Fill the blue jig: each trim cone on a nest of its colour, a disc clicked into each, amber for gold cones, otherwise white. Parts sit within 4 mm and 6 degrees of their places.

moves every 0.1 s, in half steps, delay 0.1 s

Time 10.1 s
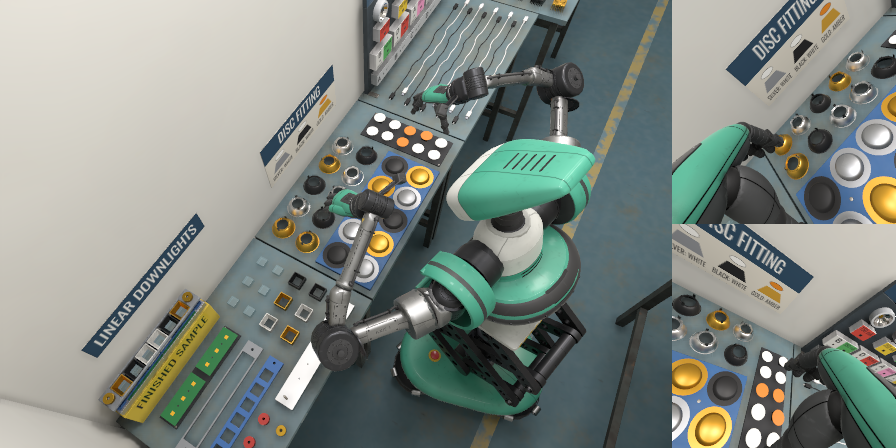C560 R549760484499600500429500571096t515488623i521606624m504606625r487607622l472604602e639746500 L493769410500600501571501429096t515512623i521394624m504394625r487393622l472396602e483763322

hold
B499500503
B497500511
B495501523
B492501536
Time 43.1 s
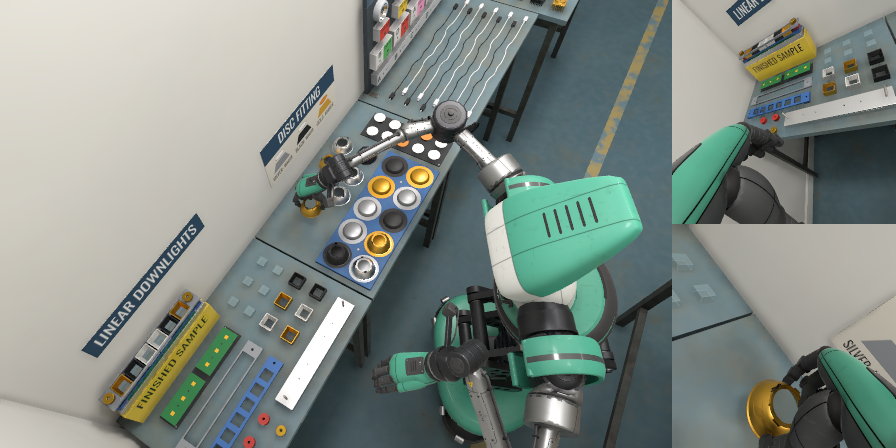C560 R461811447499600500401499514039t516509625i515584626m506544565r491541557l479541552e561755477 L522769309499600500600501499096t515512623i521394624m504394625r487393622l472396602e577763240

R601500545i501489499m500501499r499501499l500501499
R601500545498496498500
R601500545
R601500547500498498500
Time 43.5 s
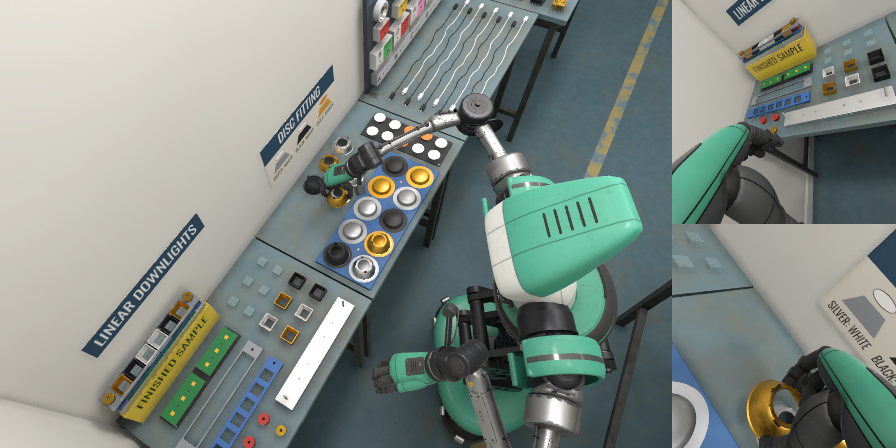C560 R482811456499600500401499512040t515509624i515583625m506545563r490542556l478542551e581761488 L522769309499600500600501499096t515512623i521394624m504394625r487393622l472396602e577763240

R601500545500496498500
R601500545
R601502545e606558495
R595506543500498498500e602558487
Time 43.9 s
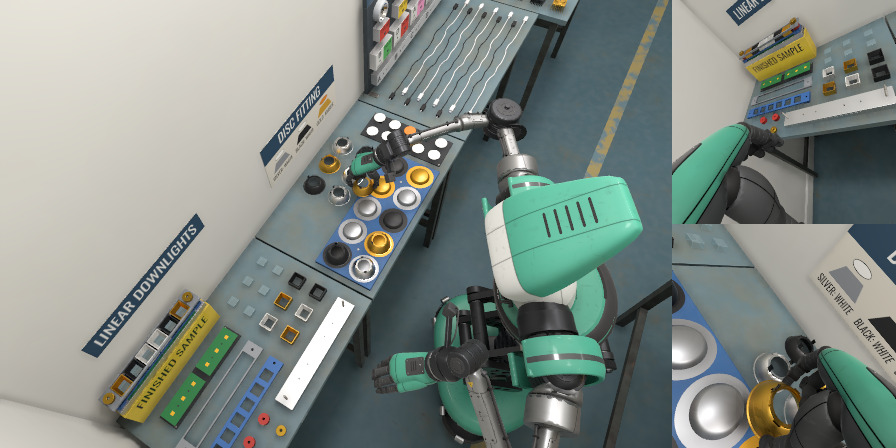C560 R502811465499600500401499510040t515509624i515583625m506545563r490542556l478542551e604771492 L522769309499600500600501499096t515512623i521394624m504394625r487393622l472396602e577763240

R567520530e573546484
R539530517500498498500
R516524506
hold
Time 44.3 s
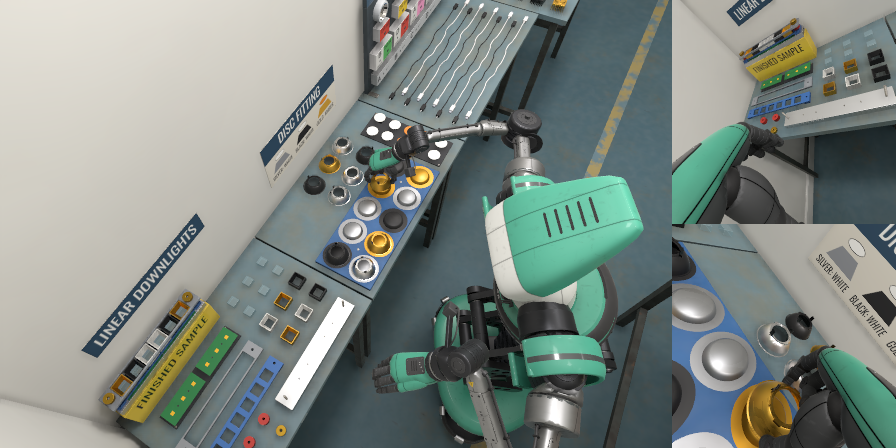C560 R514815471499600500400499509040t515509624i515583625m506545563r490542556l478542551e620781489 L523769309499600500600501499096t515512623i521394624m504394625r487393622l472396602e577763240

hold
hold
R502510502
R502520504
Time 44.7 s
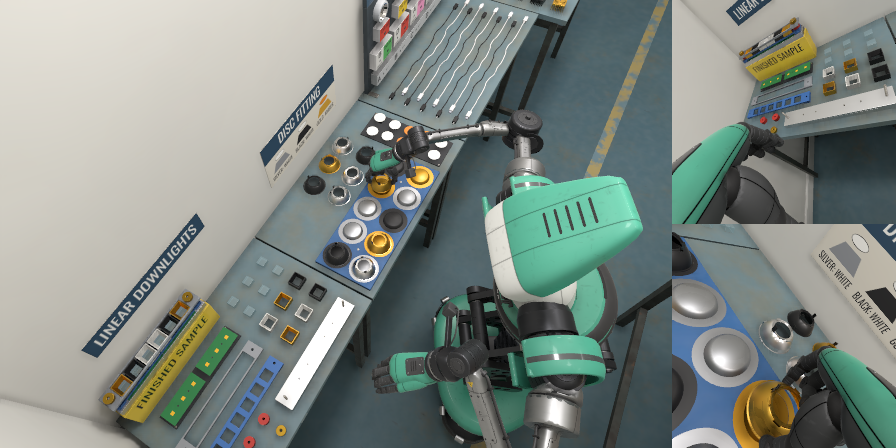C560 R515816471500600500400500509040t515509624i515583625m506545563r490542556l478542551e621781489 L522769309499600500600501499096t515512623i521394624m504394625r487393622l472396602e577763240

R502526504
R500524504t500508500i500493500r500501500
R500518502t500503500i500498500
Rt500499500i500501500r500499500
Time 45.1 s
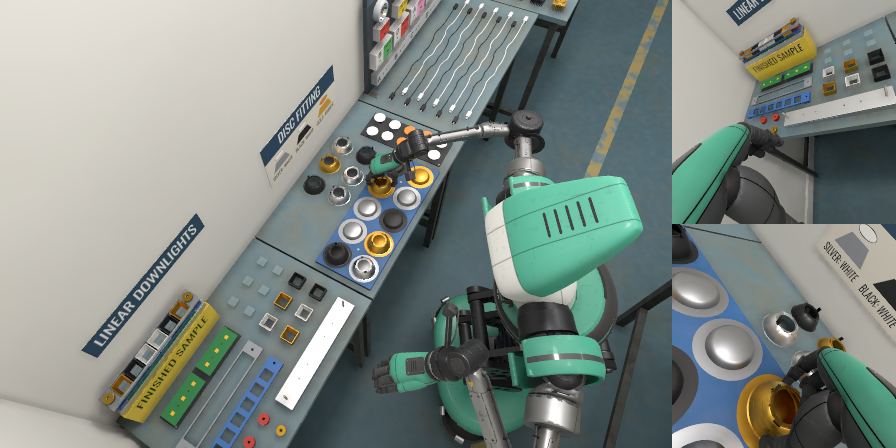C560 R515821472500600500400500509040t515509624i515583625m506545563r490543556l478542551e622781489 L522769309499600500600501499096t515512623i521394624m504394625r487393622l472396602e577763240

Rt500499500i500501500r500499500
Rt500498500i500501500
Rt500498500i500502500
Rt500495500i500506500m500500502r500500501l500499501
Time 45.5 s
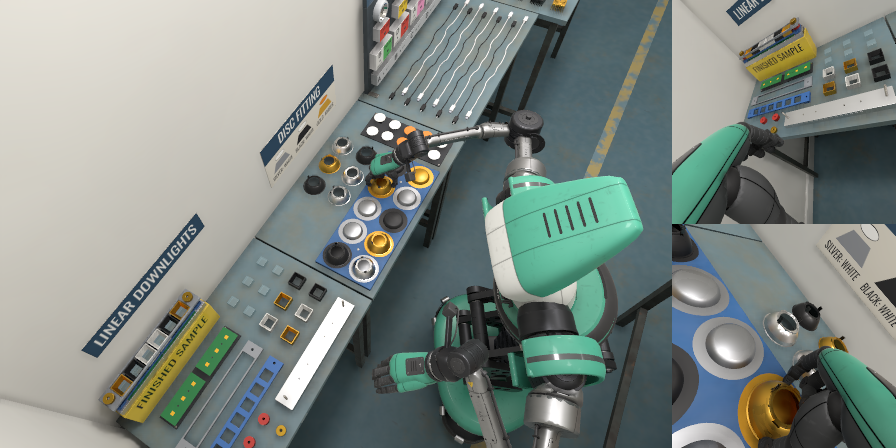C560 R515822472500600500400500509044t515506624i515585625m506545563r490542556l478542551e622781489 L522769309499600500600501499096t515512623i521394624m504394625r487393622l472396602e577763240

Ri500506500m500499505r500498503
Rt500498500i500504500m500498507r500499506l501498505
R500486500m500499507r500499504l501499504
R500466500500498500500i500499500m500500506r500500503l501498504
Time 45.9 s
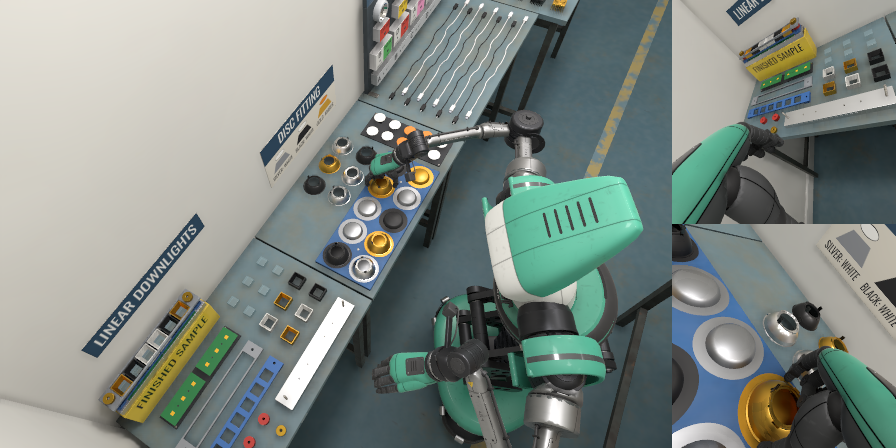C560 R515822472500600500400500509050t515502624i515591625m506543569r490540560l478540554e622781489 L522769309499600500600501499096t515512623i521394624m504394625r487393622l472396602e577763240

R488444498500496500500r500500502l501498503
R470432495500496500500r500500502l501499503
R442446488500496500500r500500502l500500502
R416474483500496500500m500500501r500500502
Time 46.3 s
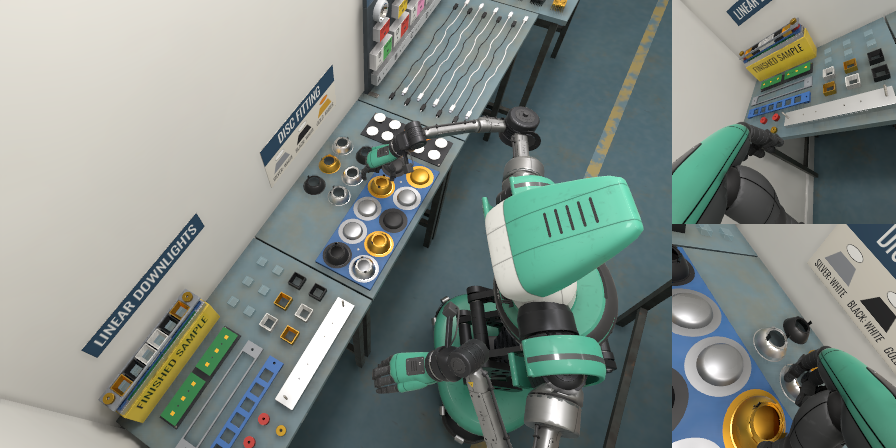C560 R511810471500600500400500507049t515503624i515590625m506543574r490540563l479538558e618779490 L523769309499600500600501499096t515512623i521394624m504394625r487393622l472396602e577763240

R403494481500496500500r500500502l500501501
R401500481500496500500r500500502
R404504483500496500500
R410512483500496502500l500500501
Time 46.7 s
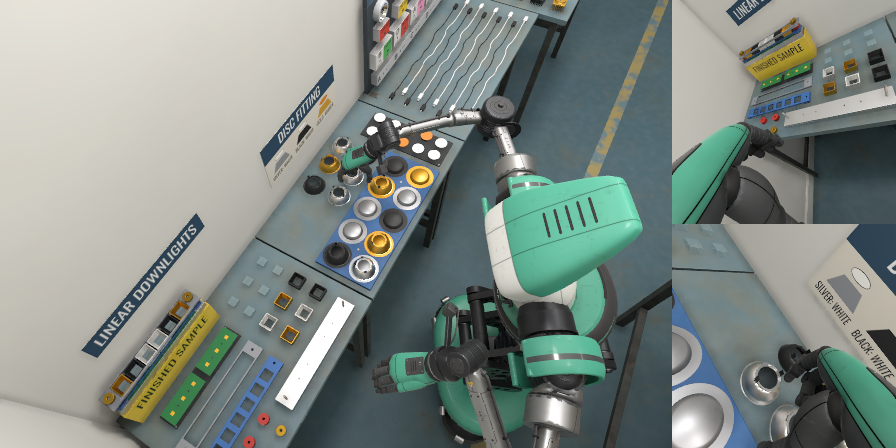C560 R491808467501600500400501503049t515503624i515590625m506543574r490540566l479539559e599769492 L522769309499600500600501499096t515512623i521394624m504394625r487393622l472396602e577763240

R434526488500496502500e438476488
R464536495e468488493
R488526500e490494498
hold
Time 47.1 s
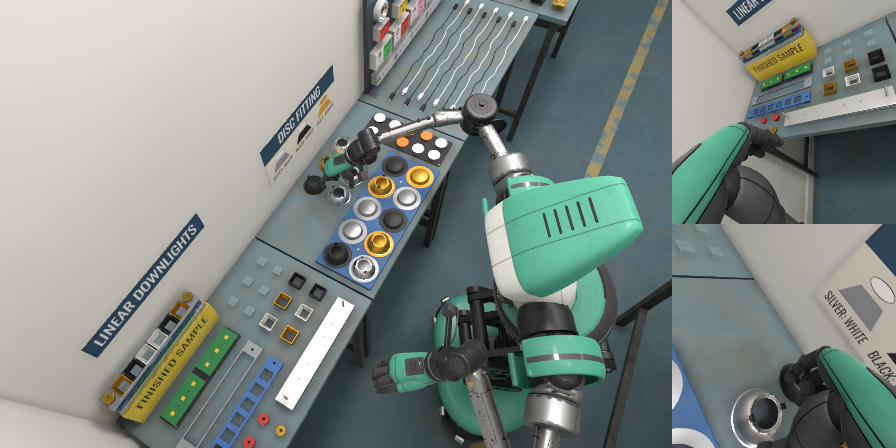C560 R479814465501600500400501501049t515503624i515590625m506543574r490540566l479539560e585763489 L522769309499600500600501499096t515512623i521394624m504394625r487393622l472396602e577763240

R502500500
hold
hold
R500500500
R500504500
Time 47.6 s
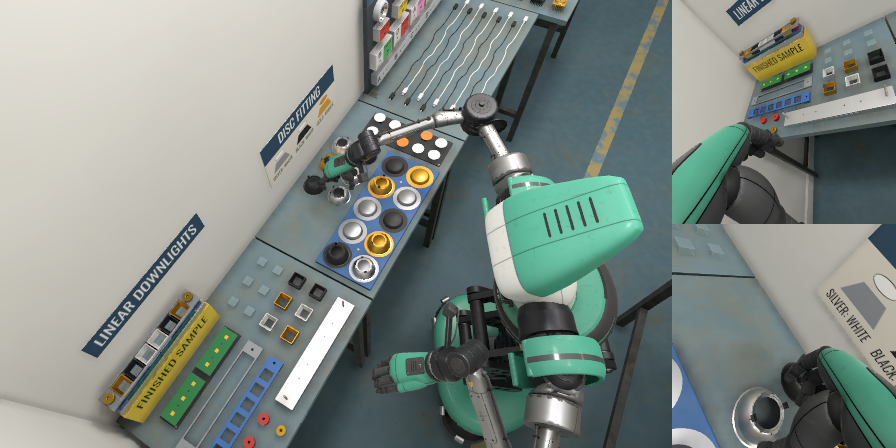C560 R479814465500600500400500501049t515503624i515590625m506543574r490540566l479539560e585763489 L522769309499600500600501499096t515512623i521394624m504394625r487393622l472396602e577763240

R500516500
R502526500
R502534500
R502538500t500504500i500496500
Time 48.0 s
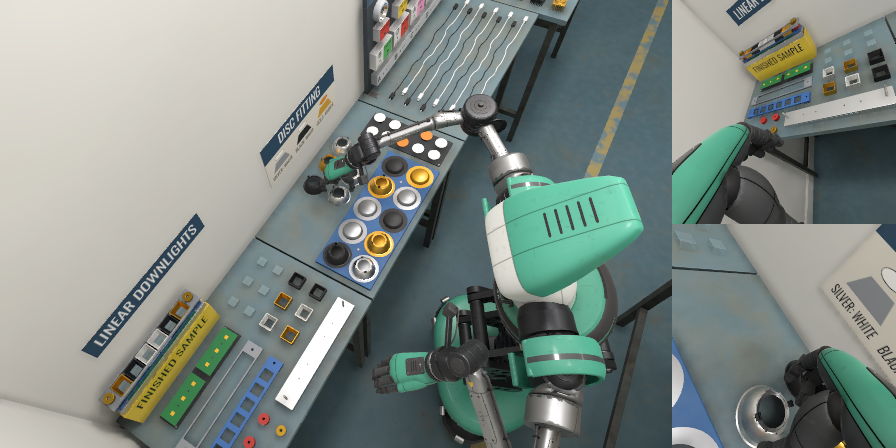C560 R479818465500600500400500501049t515503624i515590625m506543574r490540566l479539560e585764489 L522769309499600500600501499096t515512623i521394624m504394625r487393622l472396602e577763240

R500536500t500505500i500495500
R502526500
R500512500t500505500i500496500
Rt500503500m500500499
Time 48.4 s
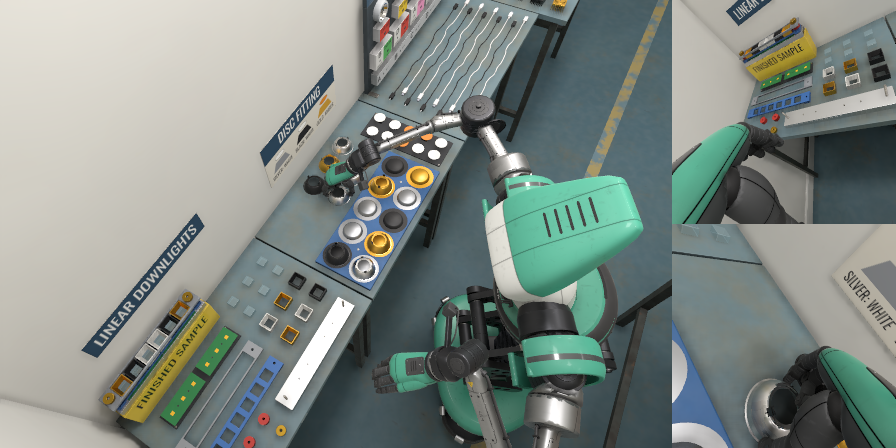C560 R479825465500600500400500501043t515506624i515586625m506543574r490540566l479539560e584765489 L522769309499600500600501499096t515512623i521394624m504394625r487393622l472396602e577763240

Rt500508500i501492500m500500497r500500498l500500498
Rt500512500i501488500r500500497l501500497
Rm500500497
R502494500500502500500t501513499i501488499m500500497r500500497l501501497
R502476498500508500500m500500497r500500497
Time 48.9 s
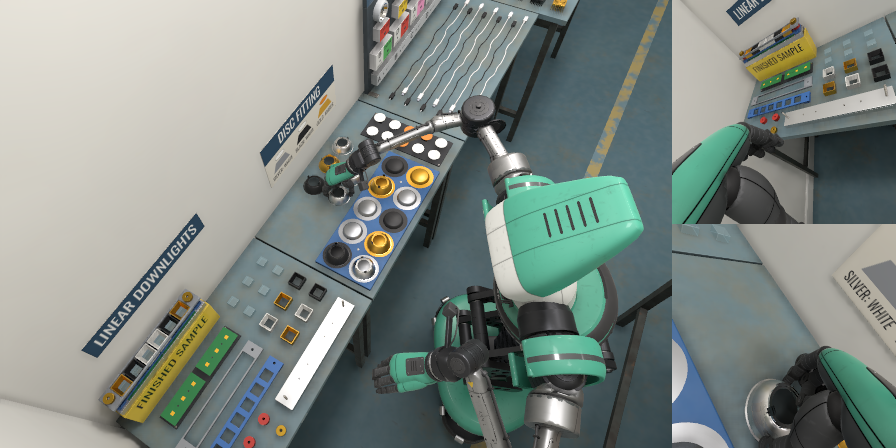C560 R479825465500600500400500501041t515508624i515584626m506543571r490540564l479539557e584765489 L523769309499600500600501499096t515512623i521394624m504394625r487393622l472396602e577763240

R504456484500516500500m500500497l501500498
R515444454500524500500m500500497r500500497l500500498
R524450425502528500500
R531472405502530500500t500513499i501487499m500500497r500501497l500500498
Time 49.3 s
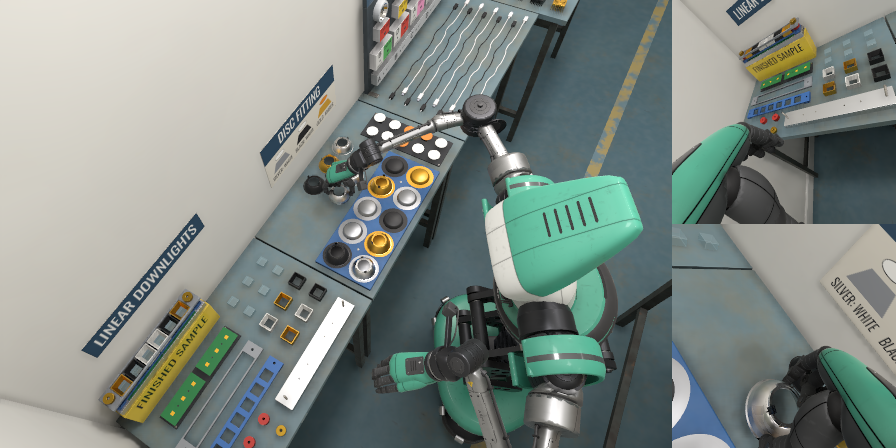C560 R481817461500600499401500512038t516510624i515582625m506544568r490540561l479540555e585764489 L522769309499600500600501499096t515512623i521394624m504394625r487393622l472396602e577763240

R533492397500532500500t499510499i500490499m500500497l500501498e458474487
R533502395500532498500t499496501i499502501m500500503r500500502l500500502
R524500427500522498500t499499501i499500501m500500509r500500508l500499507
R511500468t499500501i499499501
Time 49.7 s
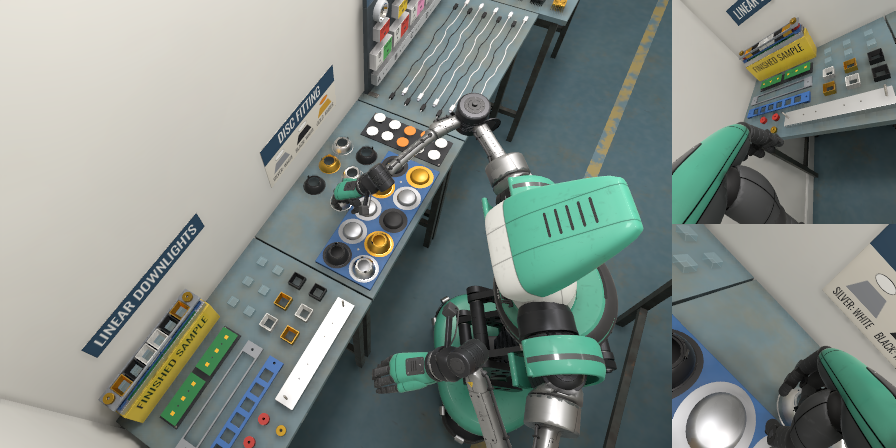C560 R487814440499600500406499533017t515524623i516568624m507543565r490541558l479540553e578759486 L522769309499600500600501499096t515512623i521394624m504394625r487393622l472396602e577763240

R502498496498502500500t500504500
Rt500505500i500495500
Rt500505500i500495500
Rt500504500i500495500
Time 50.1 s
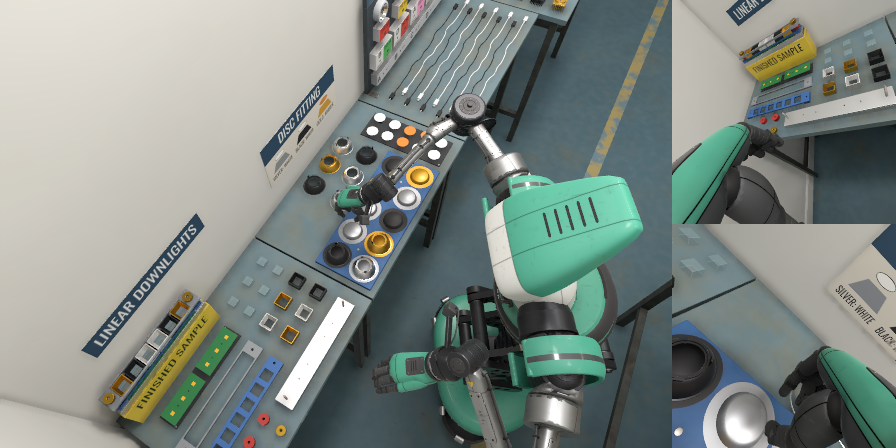C560 R489814436500600500407500537017t515524624i515567625m507543574r490541566l479539560e575758485 L522769309499600500600501499096t515512623i521394624m504394625r487393622l472396602e577763240

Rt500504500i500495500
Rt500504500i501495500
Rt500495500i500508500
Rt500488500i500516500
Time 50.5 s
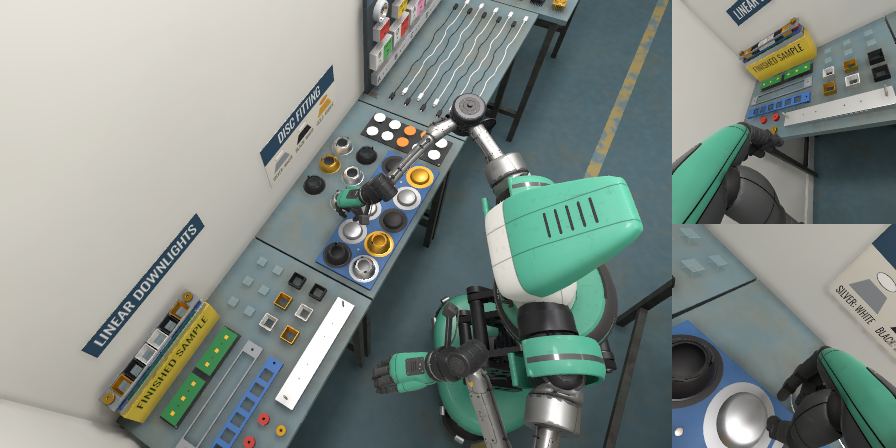C560 R489814436500600500407500537009t515529624i515561626m507544574r490541566l479539560e575758485 L522769309499600500600501499096t515512623i521394624m504394625r487393622l472396602e577763240

Rt500482500i499521500
Rt500481500i500519500
Rt500485500i500514500
hold
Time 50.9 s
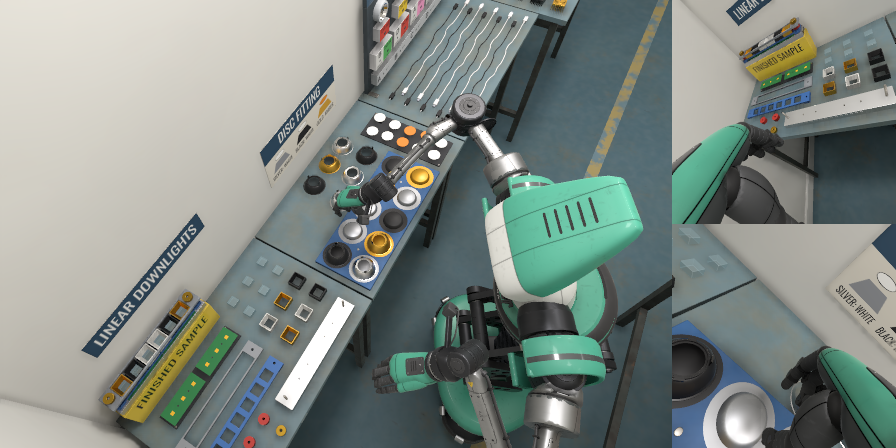C560 R489814436500600500407500537035t515513625i515582626m507544574r490541566l479539560e575758485 L522769309499600500600501499096t515512623i521394624m504394625r487393622l472396602e577763240

hold
hold
hold
hold
R500488502500486500500
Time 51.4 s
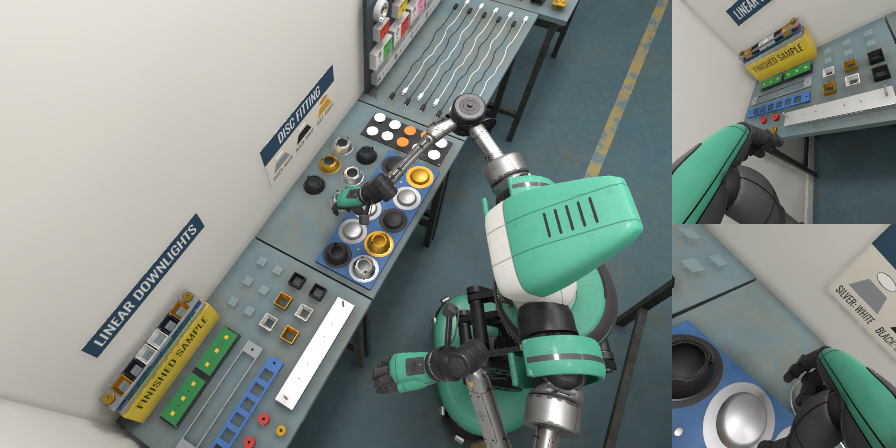C560 R489814436500600500407500537048t515503624i515590626m507544574r490541566l479539560e575758485 L522769309499600500600501499096t515512623i521394624m504394625r487393622l472396602e577763240

R498476506500470500500
R496472514500462500500
R493478522500462500500
R491486526500460500500
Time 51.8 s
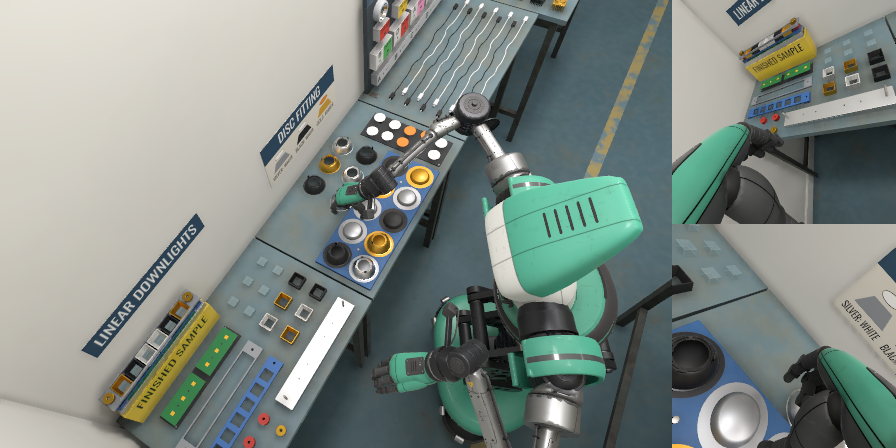C560 R488810438500600500402500521048t515503624i515590626m507544574r490541566l479539560e579759487 L522769309499600500600501499096t515512623i521394624m504394625r487393622l472396602e577763240

R491492528498460500500
R491496530498460500500
R491498532500460502500
R491500532500460502500
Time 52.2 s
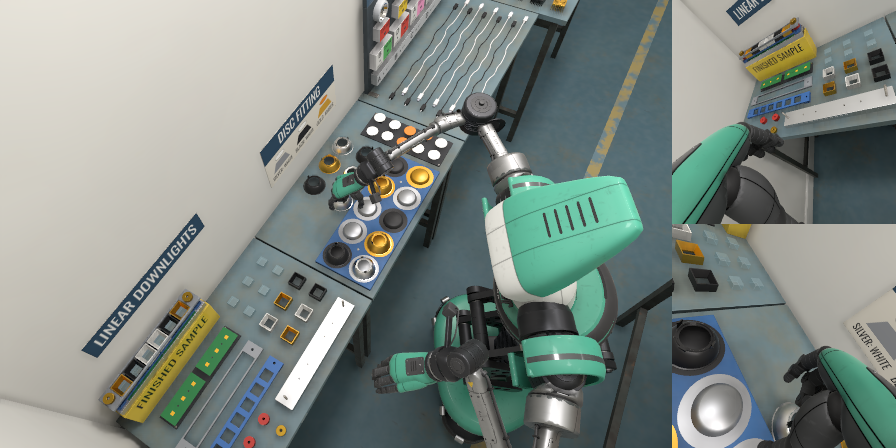C560 R486808443501600500400500492048t515503624i515590626m507544574r490541566l479539560e584762489 L522769309499600500600501499096t515512623i521394624m504394625r487393622l472396602e577763240

R491500532500462500500
R489498532500462500500
R489500530500460500500
R491500530500460500500
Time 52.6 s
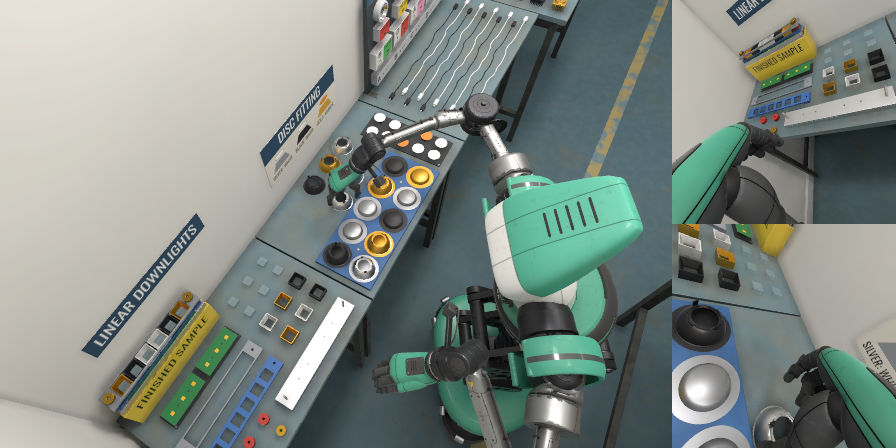C560 R484808450500600500406500465048t515503624i515590626m507544574r490541566l479539560e585763489 L522769309499600500600501499096t515512623i521394624m504394625r487393622l472396602e577763240

R491502530500460500500
R491506530500462500500e482492495
R491514528500464500500
R493524522502478502500
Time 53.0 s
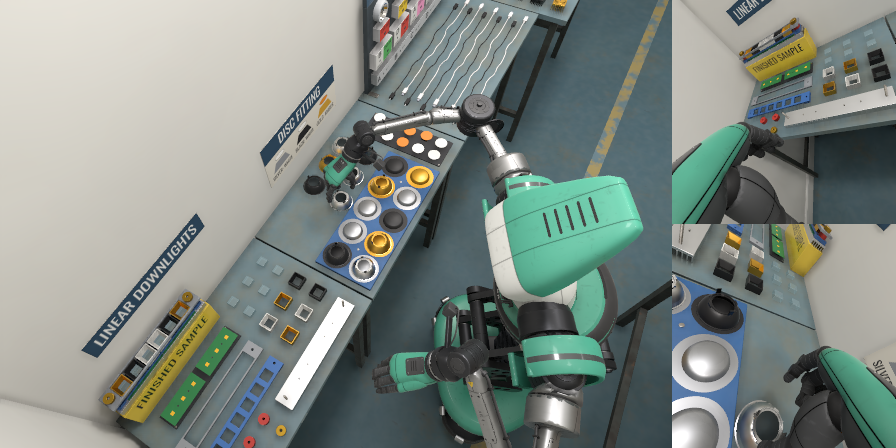C560 R482809456500600500420500441048t515503624i515590626m507544574r490541566l479539560e582762488 L522769309499600500600501499096t515512623i521394624m504394625r487393622l472396602e577763240

R496534514
R500524508500498500500
hold
R500500500500500500500
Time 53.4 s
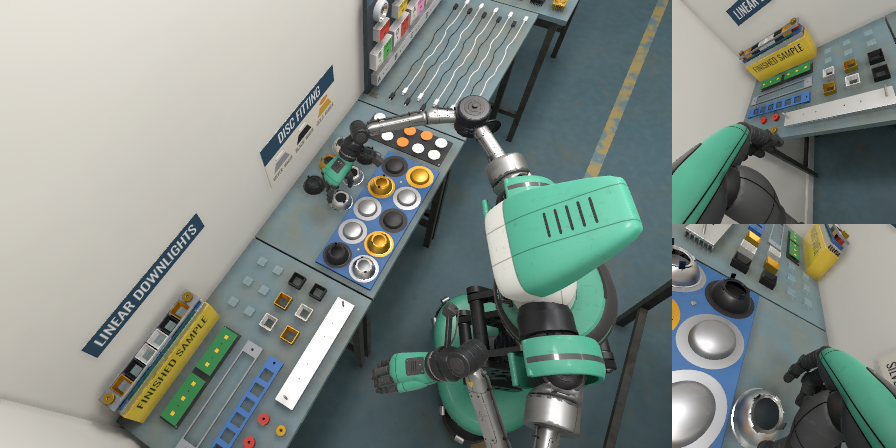C560 R481815459500600500426500433048t515503624i515590626m507544574r490541566l479539560e580763488 L522769309499600500600501499096t515512623i521394624m504394625r487393622l472396602e577763240

hold
R500502500
R502512500
R502522500
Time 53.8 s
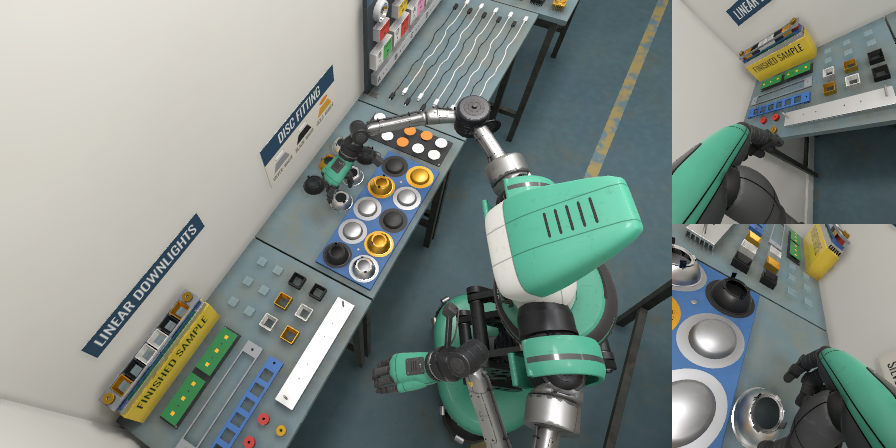C560 R481815459500600500426500433048t515503624i515590626m507544574r490541566l479539560e580763488 L522769309499600500600501499096t515512623i521394624m504394625r487393622l472396602e577763240

R502532500
R500536500t500503500i500499500
R500536500t500505500i500496500
R500530500
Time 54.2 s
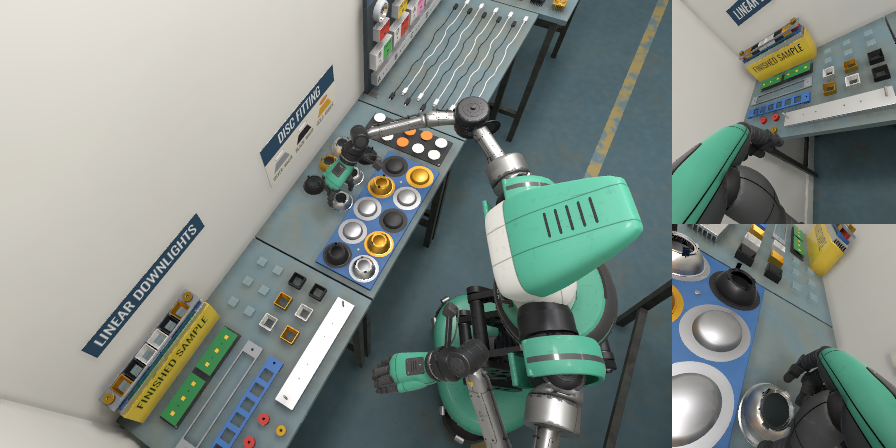C560 R481821459500600500426500433048t515504624i515590626m507544574r490541566l479539560e580764488 L522769309499600500600501499096t515512623i521394624m504394625r487393622l472396602e577763240

R502518500t500504500i500496500
Rt500499500i500501500
Rt500504500i500496500l500500499
Rt500509500i500491500m500500497r500500497l501500498
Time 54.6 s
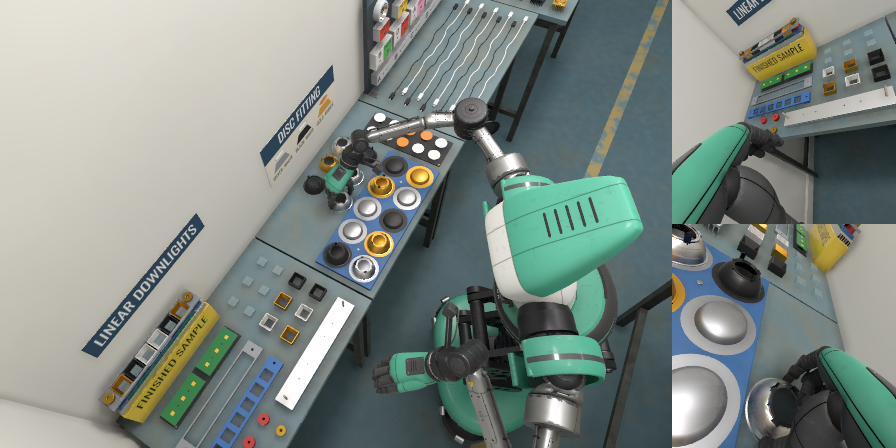C560 R481825459500600500426500433044t515507624i515587626m507544574r490541566l479539560e580765488 L523769309499600500600501499096t515512623i521394624m504394625r487393622l472396602e577763240

Rt501512500i501488500l501500497
R500498500m500500497
R500484498500502500500t501512499i501489499m500500497r500500497l501500497
R502466492500504500500m500500497
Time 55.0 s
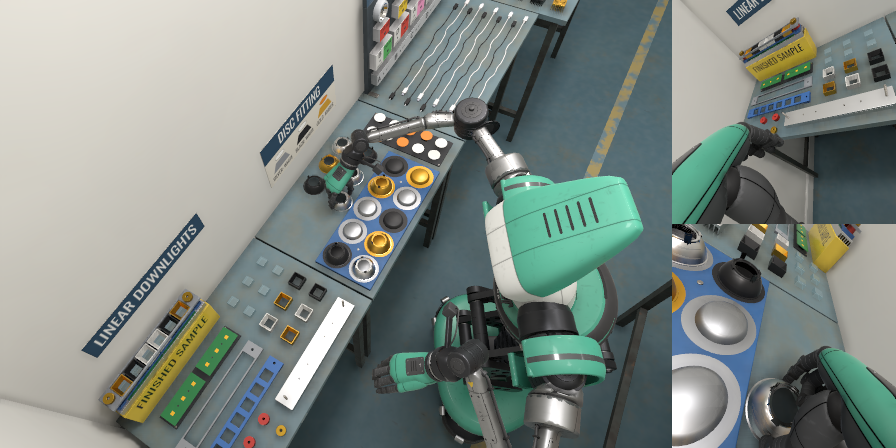C560 R481825459500600500426500433041t515509625i515585626m507544571r490541563l479539557e580765488 L522769309499600500600501499096t515512623i521394624m504394625r487393622l472396602e577763240

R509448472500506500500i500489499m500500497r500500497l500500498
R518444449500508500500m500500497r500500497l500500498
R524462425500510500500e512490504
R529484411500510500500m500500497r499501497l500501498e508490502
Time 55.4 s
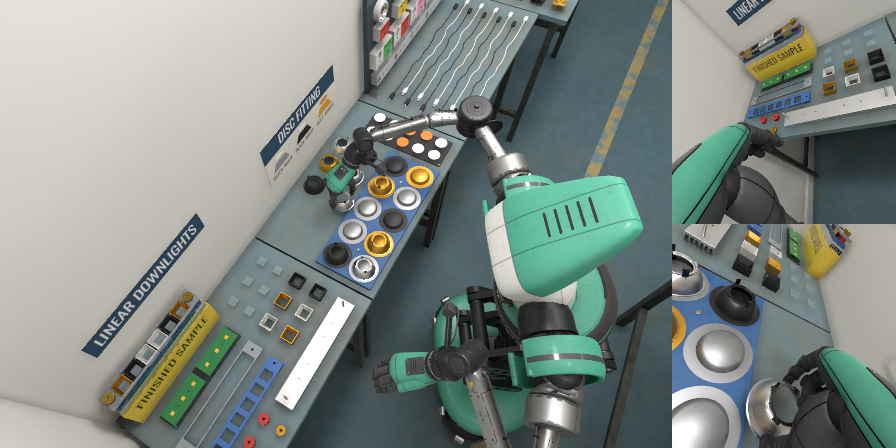C560 R484815452500600500423500437040t515510624i515585625m507544567r491540559l479539554e582764488 L522769309499600500600501499096t515512623i521394624m504394625r487393622l472396602e577763240

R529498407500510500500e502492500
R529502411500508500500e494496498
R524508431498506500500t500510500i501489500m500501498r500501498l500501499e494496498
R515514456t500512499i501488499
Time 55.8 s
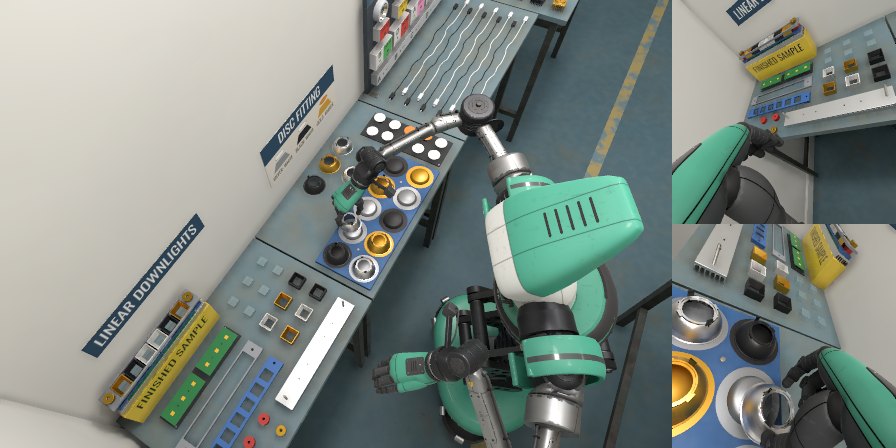C560 R490815433500600501419500442029t516516624i515577625m507544564r490541557l479540552e583762489 L523769309499600500600501499096t515512623i521394624m504394625r487393622l472396602e577763240

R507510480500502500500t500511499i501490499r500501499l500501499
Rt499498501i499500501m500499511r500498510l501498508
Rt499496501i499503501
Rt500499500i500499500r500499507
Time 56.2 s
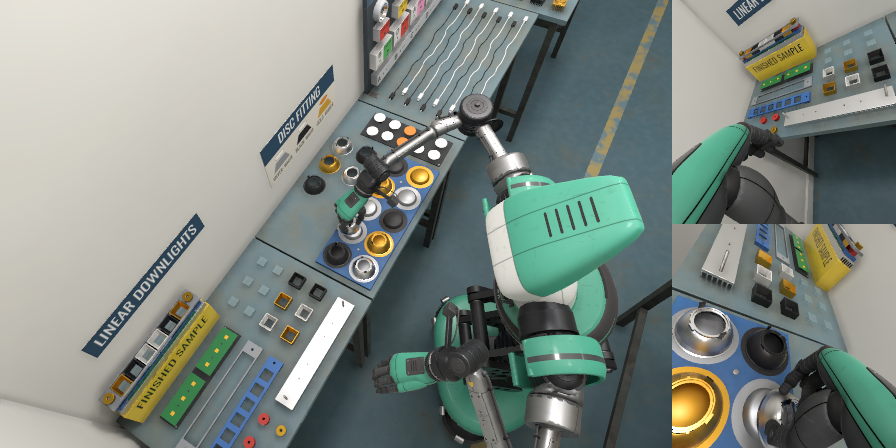C560 R491816429500600500418500443020t515522624i515571625m507543568r490540561l479539555e582762488 L523769309499600500600501499096t515512623i521394624m504394625r487393622l472396602e577763240

R500500500t501508499i501492499m500500501r500501500l500501500
Rt500505499i500496499l500501499
Rt500493501i500508501m500500499r500501500
Rt499482501i499519501m500500501r500500502l500500501
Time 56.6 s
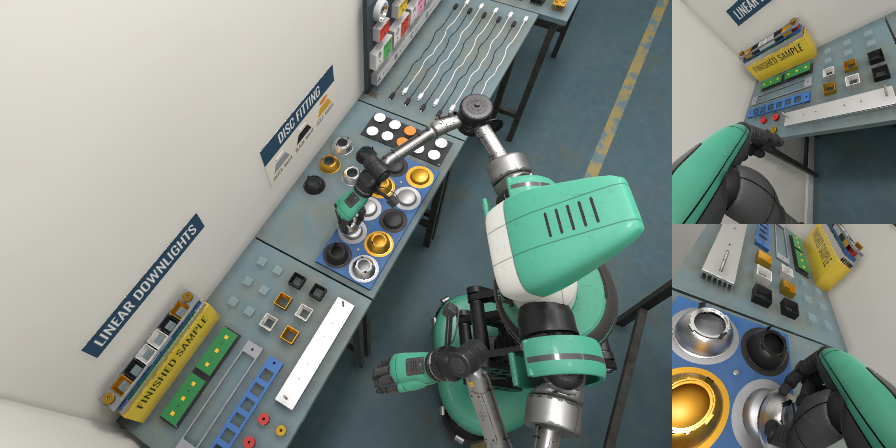C560 R491816429500600500418500443017t515524624i516569625m507543573r490541564l479539558e582762488 L523769309499600500600501499096t515512623i521394624m504394625r487393622l472396602e577763240

Rt500480500i500520500
Ri500513499
Rl500500501
Rt500498500
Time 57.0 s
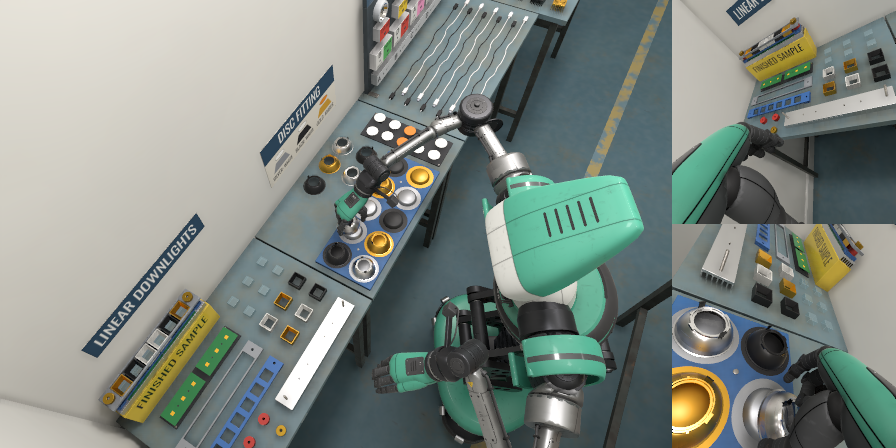C560 R491816429500600500418500443047t515504624i515590625m507543574r490541566l479539559e582762488 L522769309499600500600501499096t515512623i521394624m504394625r487393622l472396602e577763240

hold
hold
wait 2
R500484500500510500500
R500470500500520500500
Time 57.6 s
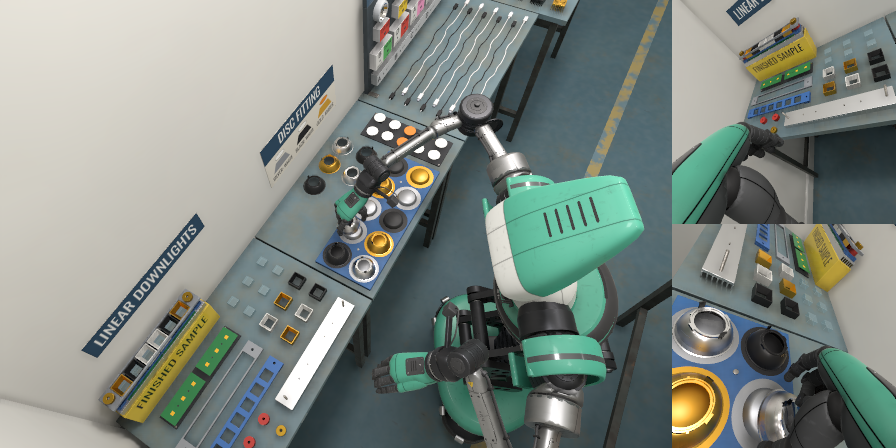C560 R491816429500600500418500443049t515503624i515591625m507543574r490541566l478539560e582762488 L522769309499600500600501499096t515512623i521394624m504394625r487393622l472396602e577763240

R498458504500526500500
R494458508500528500500
R484474515500530500500
R477492519500530500500
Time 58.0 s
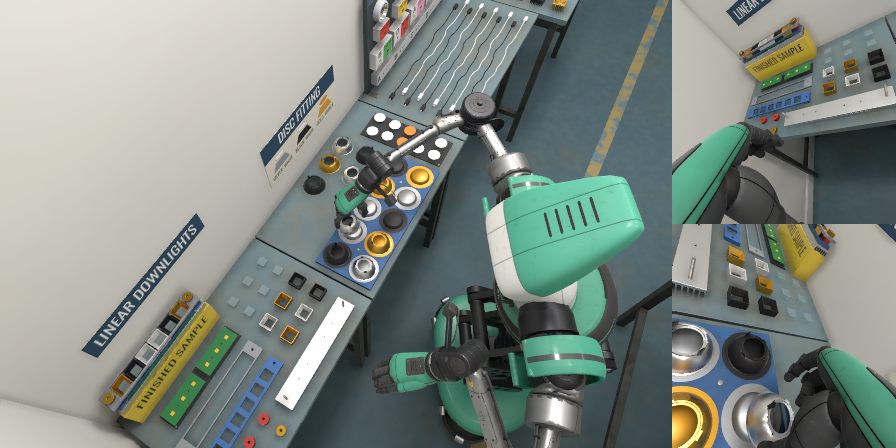C560 R490808431500600500408500460049t515503624i515591625m507543574r490541566l478539560e582761488 L523769309499600500600501499096t515512623i521394624m504394625r487393622l472396602e577763240

R483514517
R492526510500506500500
R498522504
hold
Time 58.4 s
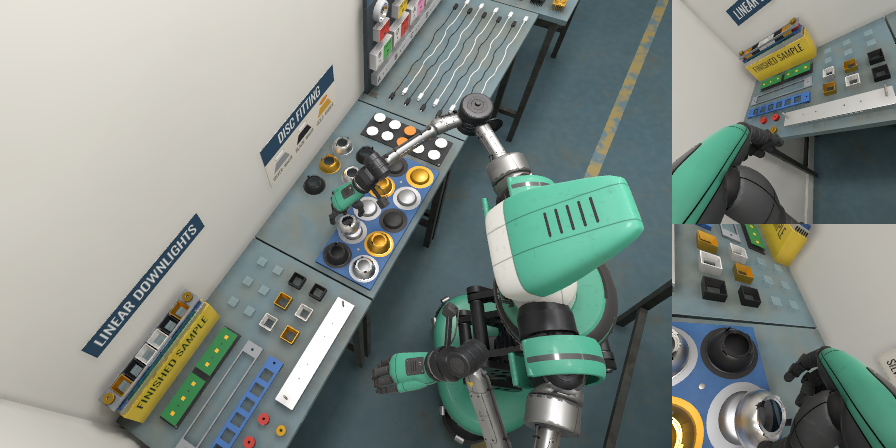C560 R487811433500600499405500470049t515503624i515591625m507543574r490541566l478539560e581761488 L522769309499600500600501499096t515512623i521394624m504394625r487393622l472396602e577763240

hold
hold
R500492500500512500500
R498488500500524500500
R496496498500524500500
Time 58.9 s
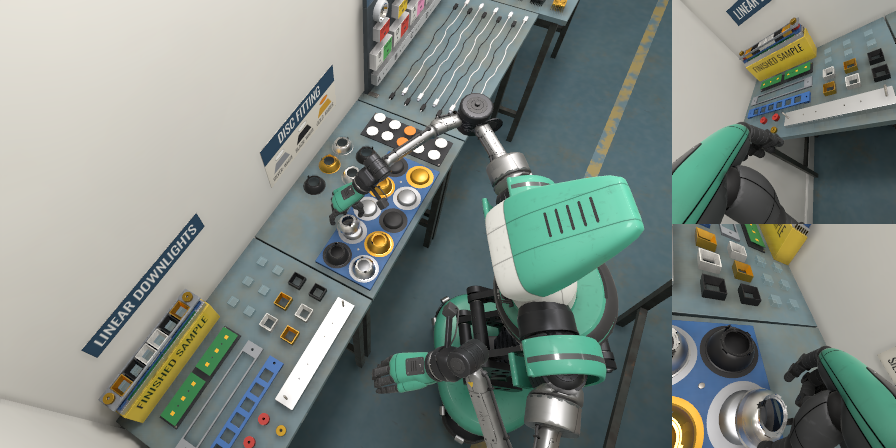C560 R487811434500600500404500473049t515503624i515591625m507543574r490541566l478539560e581761488 L522769309499600500600501499096t515512623i521394624m504394625r487393622l472396602e577763240

R496506498502516500500
R498508498502508500500
hold
hold
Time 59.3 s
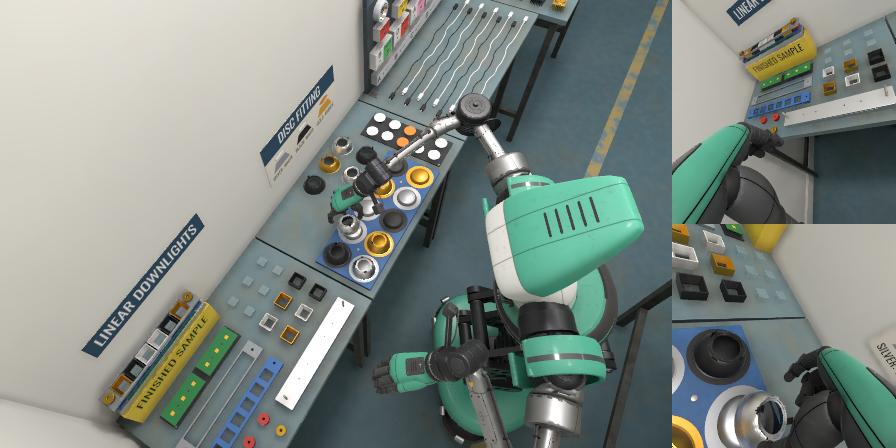C560 R486812433500600500401500485049t515503624i515591625m507543574r490541566l478539560e579760487 L522769309499600500600501499096t515512623i521394624m504394625r487393622l472396602e577763240

hold
hold
R502498500
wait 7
R500500498500498500500
hold
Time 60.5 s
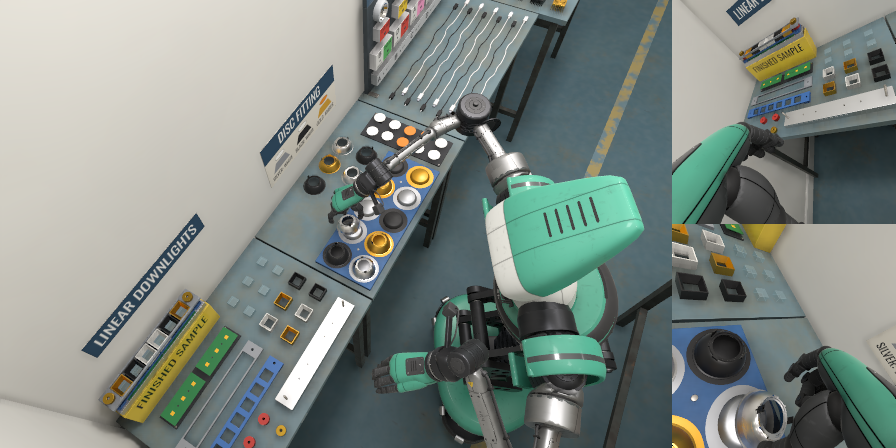C560 R486812433500600500401500485049t515503624i515591625m507543574r490541566l478539560e580760487 L522769309499600500600501499096t515512623i521394624m504394625r487393622l472396602e577763240

R500500500500498500500
hold
hold
R500494502494486496500
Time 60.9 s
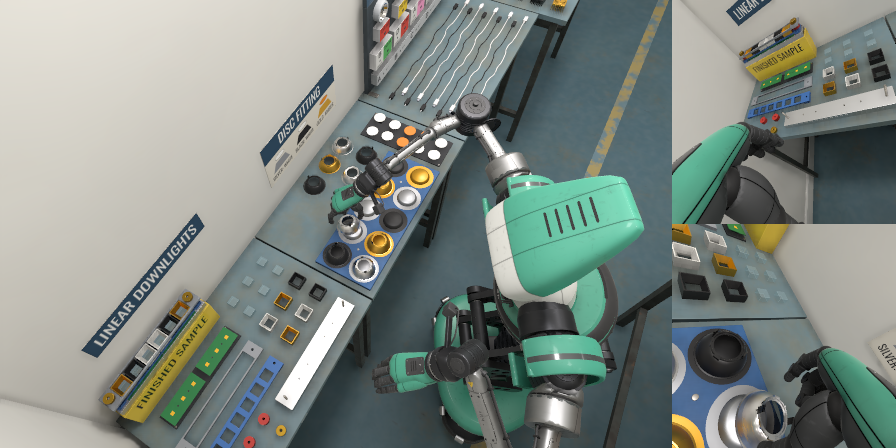C560 R486812433500600500401500484049t515503624i515591625m507543574r490541566l478539560e579760487 L522769309499600500600501499096t515512623i521394624m504394625r487393622l472396602e577763240

R500488502488470494500
R498486506486462494500
R500490508486462494500e500496502
R498492510486464496500
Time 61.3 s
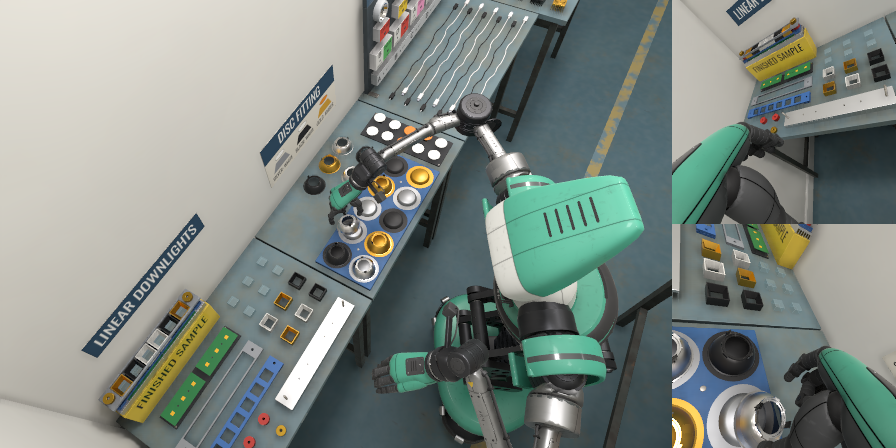C560 R486810434505600493407502464049t515503624i515591625m507543574r490541566l478539560e580761488 L522769309499600500600501499096t515512623i521394624m504394625r487393622l472396602e577763240

R498496512486464496500
R500504512488470496500
R500510510490478498500
R500508506494488500500
